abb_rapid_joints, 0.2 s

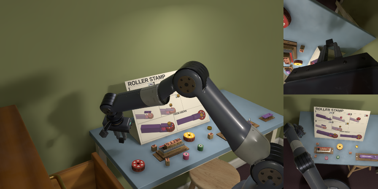R joints -13 53 59 -26 67 89, 653 49 70, 15 -38 -91, 91 41 -2, 20. Torso joints 429. Base. Camera -54 778 743, 57 -70 -42, -78 -63 0
MoveAbsJ [-13.5,53.0,58.8,-26.2,66.9,89.4], vmax, fine, tool0;
g_MoveTo 20.5;
Set_torso [429.0];
Set_base [0.0,0.0,0.0];

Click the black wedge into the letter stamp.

MoveAbsJ [-12.0,48.2,61.2,-22.8,67.1,77.8], vmax, fine, tool0;
g_MoveTo 0.0;
Set_base [0.0,0.1,0.0];
